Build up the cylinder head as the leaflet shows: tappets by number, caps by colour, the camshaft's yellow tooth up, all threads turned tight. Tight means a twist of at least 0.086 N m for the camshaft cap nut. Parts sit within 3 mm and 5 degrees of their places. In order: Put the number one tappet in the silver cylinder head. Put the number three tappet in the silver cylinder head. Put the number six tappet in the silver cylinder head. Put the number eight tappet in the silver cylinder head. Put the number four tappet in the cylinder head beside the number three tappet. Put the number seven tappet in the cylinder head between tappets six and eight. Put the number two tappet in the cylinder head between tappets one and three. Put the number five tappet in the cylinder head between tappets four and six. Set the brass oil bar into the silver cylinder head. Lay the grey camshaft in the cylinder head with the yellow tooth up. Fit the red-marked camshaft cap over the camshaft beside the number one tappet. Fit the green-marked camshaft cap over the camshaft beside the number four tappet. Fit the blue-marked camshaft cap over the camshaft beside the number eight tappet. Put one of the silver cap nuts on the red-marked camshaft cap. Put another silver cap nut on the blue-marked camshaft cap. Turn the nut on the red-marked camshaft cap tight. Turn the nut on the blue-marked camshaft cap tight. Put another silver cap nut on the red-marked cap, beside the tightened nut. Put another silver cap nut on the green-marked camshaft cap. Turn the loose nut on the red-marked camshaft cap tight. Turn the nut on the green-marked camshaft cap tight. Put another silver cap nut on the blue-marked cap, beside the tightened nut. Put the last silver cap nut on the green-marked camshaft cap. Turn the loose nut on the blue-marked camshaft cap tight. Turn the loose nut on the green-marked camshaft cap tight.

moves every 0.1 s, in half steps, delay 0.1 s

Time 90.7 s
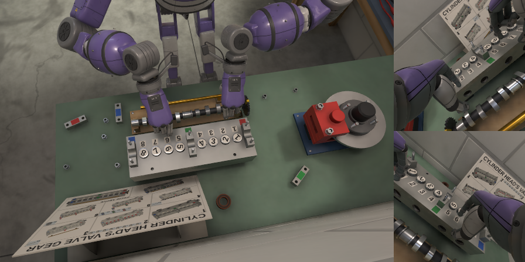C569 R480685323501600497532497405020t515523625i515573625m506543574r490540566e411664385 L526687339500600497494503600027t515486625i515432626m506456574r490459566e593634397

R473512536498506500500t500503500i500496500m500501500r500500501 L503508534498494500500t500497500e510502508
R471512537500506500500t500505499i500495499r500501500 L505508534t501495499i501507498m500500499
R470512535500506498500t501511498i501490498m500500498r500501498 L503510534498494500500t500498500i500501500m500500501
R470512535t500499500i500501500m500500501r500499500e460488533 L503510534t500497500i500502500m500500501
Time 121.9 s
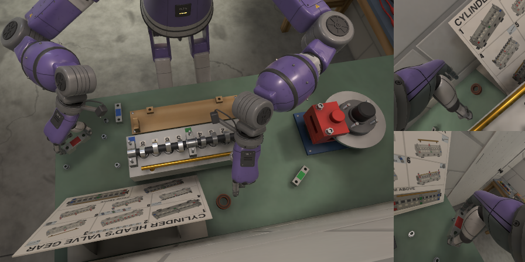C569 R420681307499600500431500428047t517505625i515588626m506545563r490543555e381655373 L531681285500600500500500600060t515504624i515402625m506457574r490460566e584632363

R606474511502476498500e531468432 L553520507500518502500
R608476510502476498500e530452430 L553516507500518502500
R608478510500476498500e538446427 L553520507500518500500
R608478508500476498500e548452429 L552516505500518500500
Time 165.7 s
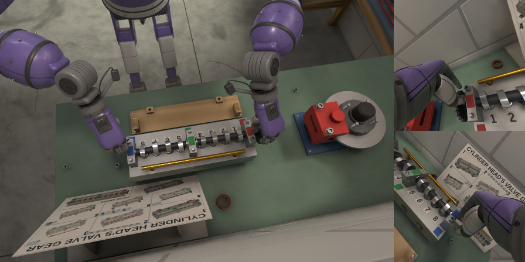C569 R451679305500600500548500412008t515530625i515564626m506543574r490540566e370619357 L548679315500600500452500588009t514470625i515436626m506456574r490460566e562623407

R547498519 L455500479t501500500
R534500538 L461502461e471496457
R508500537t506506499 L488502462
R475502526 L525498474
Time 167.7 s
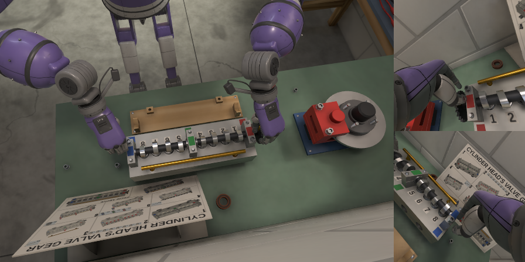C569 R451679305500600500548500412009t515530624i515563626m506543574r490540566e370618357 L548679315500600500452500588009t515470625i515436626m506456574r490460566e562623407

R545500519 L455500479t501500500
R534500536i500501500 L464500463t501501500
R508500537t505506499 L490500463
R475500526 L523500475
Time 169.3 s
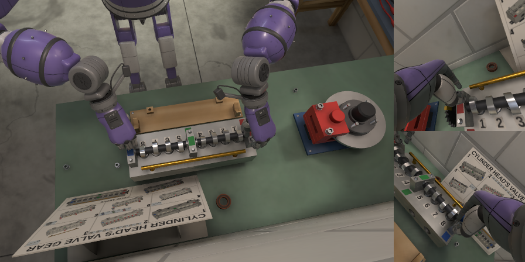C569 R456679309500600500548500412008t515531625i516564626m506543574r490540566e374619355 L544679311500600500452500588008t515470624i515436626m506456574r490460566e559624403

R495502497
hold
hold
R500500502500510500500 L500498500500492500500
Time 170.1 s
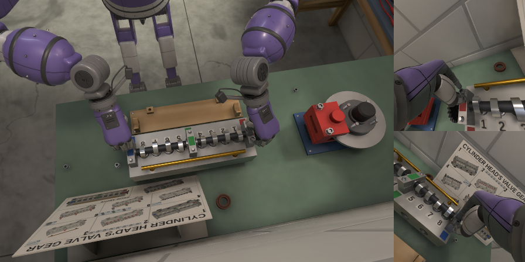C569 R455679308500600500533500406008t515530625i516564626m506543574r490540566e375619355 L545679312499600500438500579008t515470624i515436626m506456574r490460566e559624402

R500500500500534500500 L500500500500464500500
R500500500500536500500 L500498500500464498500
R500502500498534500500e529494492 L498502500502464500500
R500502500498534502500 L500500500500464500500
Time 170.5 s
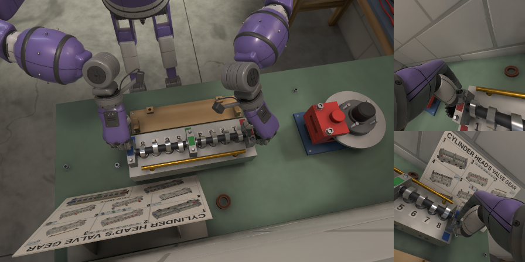C569 R455679308501600500508500400008t515530625i516564626m506543574r490540566e379619354 L545679312500600500420500560008t515470624i515436626m506456574r490460566e555623398

R500500500500534502500 L500500500500464500500
R502500500500526500500 L500500500500464500500
R500500500500514500500 L500502500502464500500
L498500500500464500500
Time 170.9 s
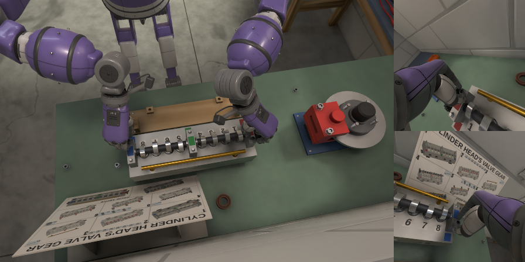C569 R455680308500600500488500401008t515530625i516564626m506543574r490540566e385618352 L545680312499600500407499538008t515470624i515436626m506456574r490460566e551624393

L498500500500464498500
L500500500500472498500e477496480
hold
hold
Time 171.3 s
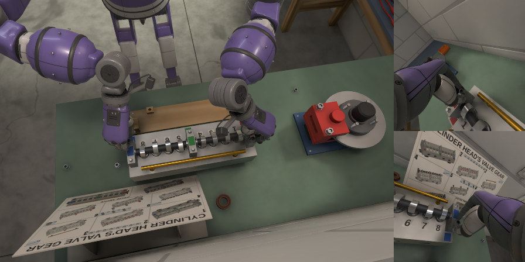C569 R455680308500600500487500401008t515530625i516564626m506543574r490540566e385618352 L545680312500600500401500516008t515470624i515436626m506456574r490460566e545624388

Rt500502500i500498500 Lt500499500i500501500
Rt500506500i500494500 Lt500495500i501506500
Ri500494500
Rt500506500i501493500 Lt500495500i501506500
Rt500502499i501496499 Lt500500499i500505500
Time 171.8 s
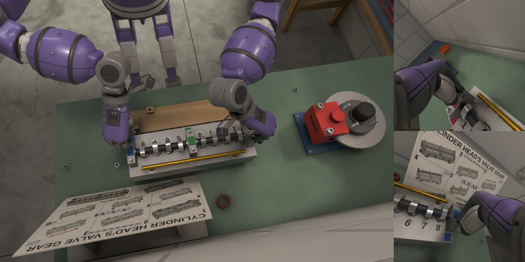C569 R455680308500600500487500401002t515534625i515560626m506543574r490540566e385618352 L545680312500600500401500517004t515467625i516441626m506456574r490460566e545624388

Rt502520492i504480491m500500498r500500498 Lt502482494i503518493m500500498r500500499
Rt504535482i507465480m501500497r500500497 Lt504466484i506533482m500500497r500500497
Rt506543474i508458472r500500497 Lt506456475i509540472m500500497
Rt506542475m500500497r500500497 Lm500500497r500500497
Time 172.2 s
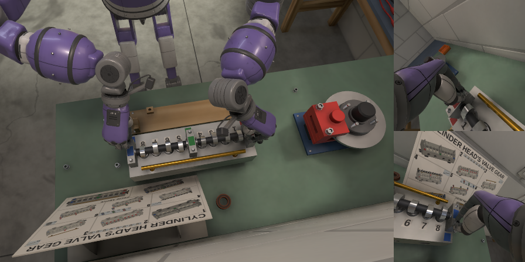C569 R455680308500600500487500401000t515536624i517558626m506543572r490540564e385619352 L545680312500600500401500517001t515466624i516444626m506456573r490460565e545624388

R500500500500506500500m500500497r500500497 L498500500500506500500t507456475i508540473m500500497r500500497
R500500500500516500500m500500497r500500497 L500498500500516500500t509457475m500500497
R500500500500522500500m500500497r500500497 L500498502500522502500m500500497r500500497
R500500500500524500500 L502498502500526502500
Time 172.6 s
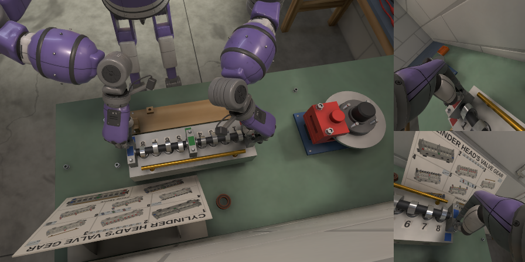C569 R455680308500600500483500402000t514537624i516558625m506543569r490540560e387619352 L545680312500600500402500521000t512464624i517443625m506456569r490460561e546624388

R498500500500524500500t509541475m500500497r500501498 L502500502500526500500i509541473m500500497r500499497
R498500500500526500500 L500498500500526500500
R498500500500526500500m500500497r500501498 L500500500500524500500t509458475m500500497r500499498
R498500500502526500500e524496497 L500500500500524500500
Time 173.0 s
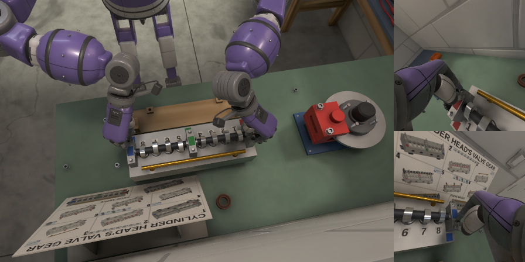C569 R455680308500600500466500406000t512538624i517558625m506544565r490541558e391620351 L545680312500600500408500539000t514464624i516443625m507456566r490459557e550624392

R498498500502526502500 L502498502500526500500
R498498500500526502500t513540476m500501499r500502499 L502498500500526500500m500499498r500498499
R498498500500526500500 L502498500500526500500
R496498501500524500500t515541476i508460474m500501499 L500500500500524500500e513492516
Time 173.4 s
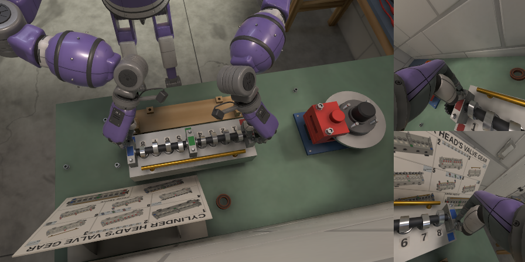C569 R455680308500600500449500414000t509538623i517557625m506544563r490542556e396620351 L545680312500600500416500554000t516464624i516443625m507456563r490458556e553624396

R496500501500522500500 L500500500500524500500
R496500503500520502500t516541475 L500498498500526500500
R496498503502516502500 L500498498500526500500
Rt518541475 L500498498498526500500
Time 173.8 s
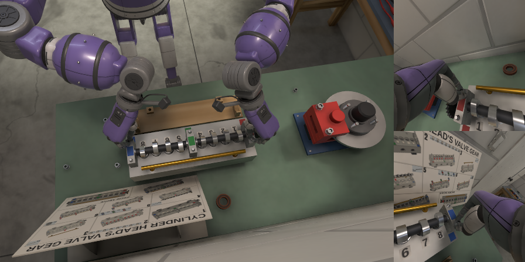C569 R455680308500600499436500423000t509538623i517557625m506545563r490543556e400621351 L545680312500600501427500568000t519464624i516443625m507455562r490457556e556623399

L500498498498526502500t502458476
R496498503500500500500 L500498498500526502500
L498500498500526500500
Rt518541474 L498500498498524500500
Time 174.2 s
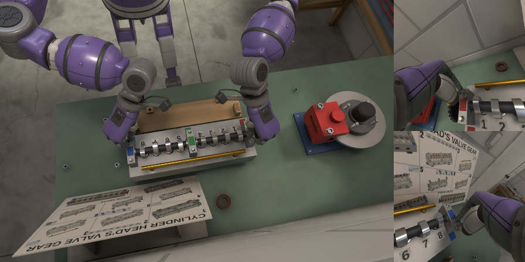C569 R455680308500600500434500425000t509538623i517557625m506545563r490543556e401621351 L545680312500600501441499581000t520464624i516443625m507455562r490457556e559623402

L498498498498524500500
Rt519542474 L498498498500526500500t499459476i509541472
L497500496500522500500
L497500496500512502500
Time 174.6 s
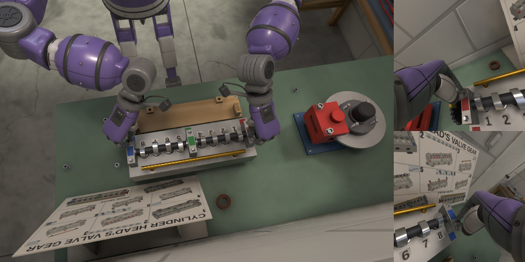C569 R455680308500600500434500425000t510538623i517557625m506545563r490543556e401621351 L546680312500600500455500590000t521464624i516443625m507455562r490457556e561624405

hold
Rt519542473i509460474
Lt497459476i509542472
hold
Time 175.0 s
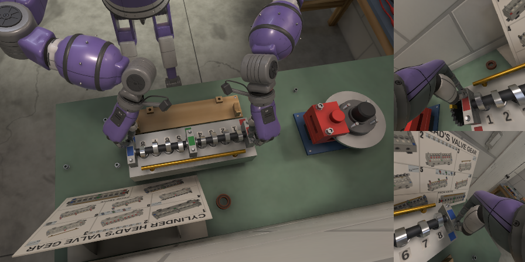C569 R455680308500600500434500425000t511538624i517558625m506545563r490543556e401621351 L546680312500600500460500592000t521464624i516443625m507455562r490457556e561624406

Rt518542473i509460475
hold
hold
Lt496459476i509542471
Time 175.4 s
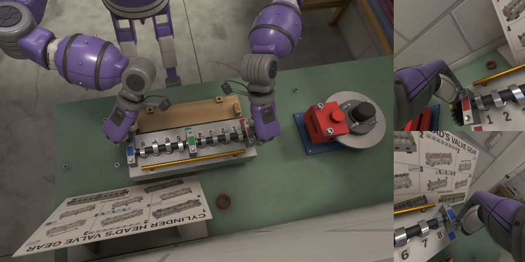C569 R455680308500600500434500425000t514537624i516558625m506545563r490543556e401621351 L546680312500600500460500592000t520464624i516443625m507455562r490457556e561624406

hold
hold
hold
R498500500500500500500t513532484i505470485 Lt498470486i507533482
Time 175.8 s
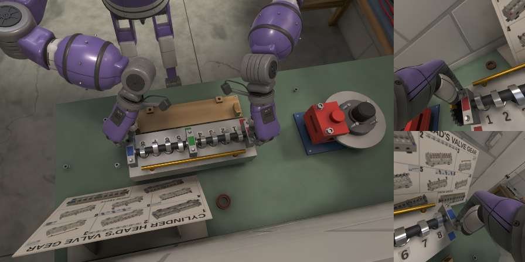C569 R455680308500600500434500425000t514537624i516558625m506545563r490543556e401621351 L545680312500600500460500592000t519464624i516443625m507455562r490457556e561624406

R498500500500498500500t504510497i501491497 L498498498500498500500t499491497i502510496
R500500500500496500500t500499500i500501500 L498500498500496500500t500501500i500499500
Rt500499500i499501500 L498500498500496500500t500501500i500498500
R498498500500496500500t501499500i500502500 L498498500500496500500t500501500i500498500
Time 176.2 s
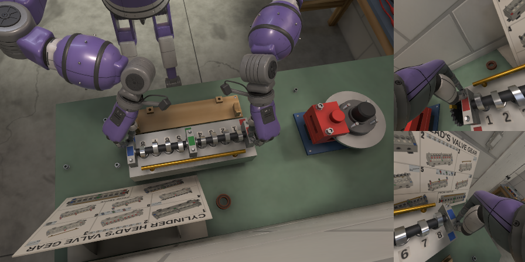C569 R455680308500600500435500424001t513536624i517559626m506545563r490543556e400621351 L545680312500600500459500591002t519465624i516442625m507455562r490457556e561624405

R498496500t501498500i500502500 L500496500500496500500t500501500i500498500
R500492500500498500500t501494499i499505499m500500502r500499502 L500492500t499505500i499496500m500500502r500501502
R502490500500498500500t502494500i499504500m500499505r500498506 L500492500500498500500t497504500m500501505r500502506
Rt501497500i499501500m500499504r500497507 L500494500m500501508r500503506
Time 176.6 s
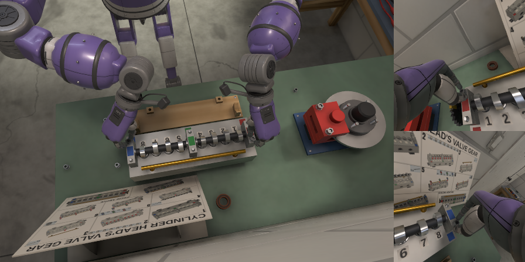C569 R455679308500600500437500423006t514532624i516563626m506545563r490543556e399620351 L545679312500600500456500590007t519468624i516438626m507455563r490457556e561624405

Rm500499507r500498506 Lm500501504r500502506
Rt500501500m500500504r500499504 Lt498500500i500501500m500500502r500501505
Rm500501504r500500503 Lm500500502
R500498500m500500502 L500498502
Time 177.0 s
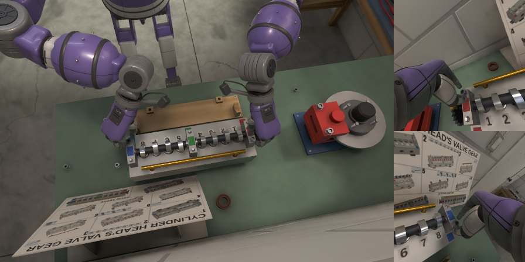C569 R455678308500600500437500422009t515529624i515564626m507543570r490540564e399620351 L545678312500600500456500590010t516471624i515436626m507456569r490460564e561623405

R497488505500496500500m500500502 L506480509500504500500r500500501e507486513
R492480510500492500500t500497500i499503500m500500502 L519464521500508500500t500502500i500498500m499500502e516480527
R480494521500484500500t500496500i499504500m500500502 L538474545500516500500t500504500i500496500e532486557
R468520531502476500500 L557504570500522500500m500500502
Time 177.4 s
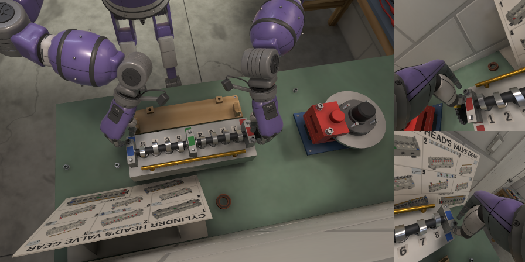C569 R454676309500600500439500420010t515529624i515564626m507544573r490540566e398618351 L547674313500600500458500591010t515471624i515436626m507457571r490460566e562621407

R463532536500472500500i500502500 L566520580500526500500t500502500m500500502
R465530536500472500500 L565522578500526502500
R463536536500470500500e437506513 L566530580500528502500
R463534536502470500500e438504517 L565530576500526500500
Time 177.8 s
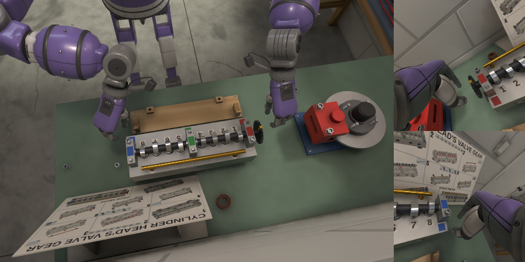C569 R447681316500600500455500411015t515526624i515568626m507544574r490540566e385620352 L559677329500600500474500597015t515474624i515433626m506457574r490460566e570623425

R463534536502470500500 L565532578500526500500
R463534538500470500500 L565534578500528500500
R463536538500470500500 L565538578502528500500
R463532536500470500500 L565536576500526500500
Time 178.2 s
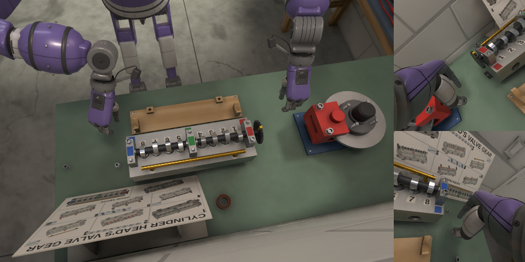C569 R440688323500600500475500403015t515526624i515568626m507544574r490540566e373622356 L572683345500600500493500600015t515474624i515432626m506457574r490460566e573624443

R463534536502470500500 L565538578500528500500
R465532536500472500500 L561540575500528500500
R463534536500472500500e448508533 L562542573502528500500
R464534534500472500500 L559544569502526500500
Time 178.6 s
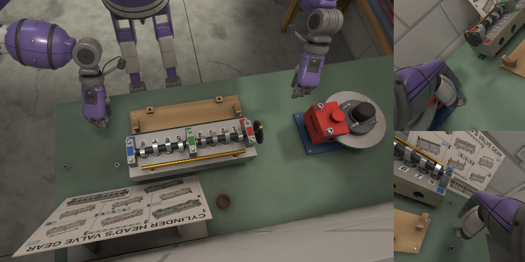C569 R432695331500600500496500400015t515526624i515568626m507544574r490540566e360625362 L586691360500600500513500599015t515474624i515432626m506457574r490460566e573624453

R464532534500472500500 L552550565500526500500
R466530534500472500500 L544550554500524500500
R478518521502482500500 L525532530
L510512510500506500500
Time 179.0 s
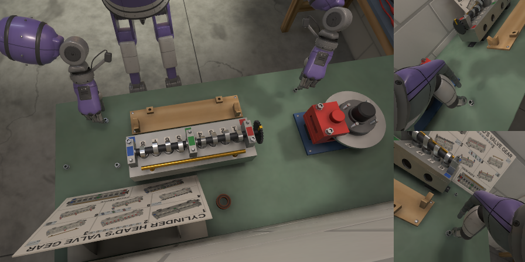C569 R425701338500600499516499401015t515526624i515568626m507544574r490540566e350627370 L597701374500600500530500596015t515474624i515432626m506457574r490460566e573625455

hold
hold
R500528500500508500500 L500522500500484500500
R498552502498514500500 L500542498500470500500
